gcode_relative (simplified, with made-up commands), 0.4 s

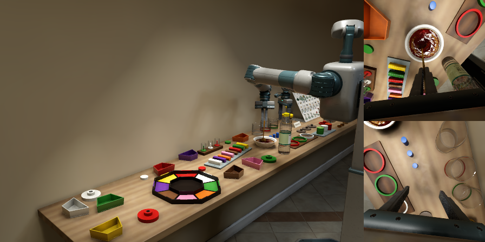R 598 -416 122, 0 0 -100, 86 -51 0, 94. L 552 -57 157, -19 28 -94, -84 -55 1, 6. Base. Camera -574 1843 764, 69 -68 -26, -71 -71 -1

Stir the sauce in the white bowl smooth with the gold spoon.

T1 G91 G1 X0.0 Y0.3 Z0.1
T2 G91 G1 X-35.4 Y7.5 Z0.1 A0.5 B0.0 C0.0 S0.0
